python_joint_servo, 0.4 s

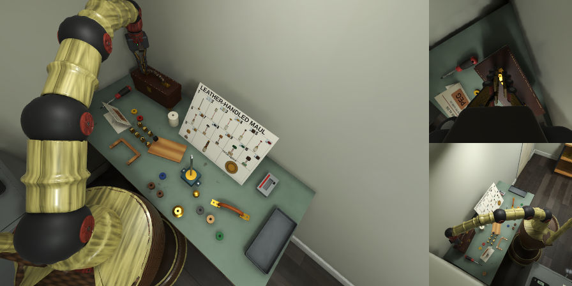R joints -13 59 13 42 1 67 -26, 829 183 149, 0 1 -100, 62 -78 -1, 7. Torso joints 238. Base. Camera 54 -276 886, 50 0 -87, 20 -97 12
arm.servo_j([-0.221, 1.022, 0.221, 0.733, 0.009, 1.161, -0.457])
arm.gripper.move(0.007)
torso.move(0.238)
base.move(0.000, 0.000, 0.000)

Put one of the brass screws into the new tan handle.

arm.servo_j([-0.221, 1.022, 0.215, 0.730, 0.009, 1.172, -0.456])
arm.gripper.move(0.000)
